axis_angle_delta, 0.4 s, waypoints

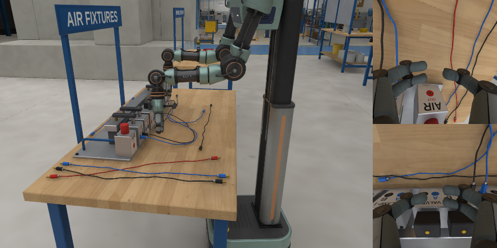R 452 -252 112, 0 0 -100, 15 99 0, 23, tips 0 -21 129, 12 20 131, -12 20 131. L 475 263 90, -2 24 -97, -4 97 24, 23, tips 0 21 129, 12 -20 130, -12 -20 131. Base. Camera 375 1413 584, -1 -93 -37, -100 2 -1

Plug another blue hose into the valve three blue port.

right position: -2.6 -14.7 -3.9; rotation: 0.03 -0.02 1.00 4.7; gripper: 2.3; thumb: 0.0 0.0 0.0; index: 0.0 0.0 0.0; middle: 0.0 0.1 0.0
left position: 0.0 -0.1 0.0; rotation: 0.75 0.66 0.01 0.1; gripper: 2.3; thumb: 0.0 0.0 0.0; index: 0.0 0.0 0.0; middle: 0.0 -0.1 0.0
base: 0.0 0.0 0.0
